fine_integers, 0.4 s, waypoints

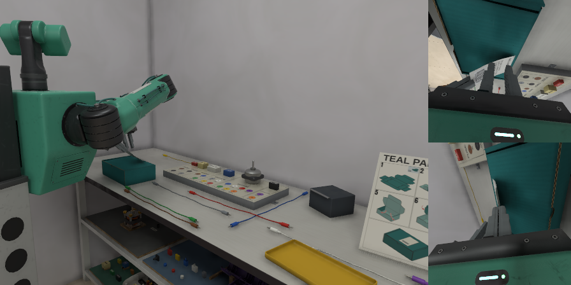R 532 55 928, 67 -30 -68, -62 27 -74, 0. L 613 89 926, -19 -42 -89, 91 -41 0, 18. Base. Camera -639 -919 1254, 90 39 -19, 40 -92 1
53192,5525,92846,-13798,21259,-9364,10,61346,8930,92627,23698,15325,-5848,1846,0,0,0

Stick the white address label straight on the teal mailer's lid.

51149,6459,89402,-13803,21265,-9355,23,58936,4807,90196,23822,15179,-5813,1846,2,6,4
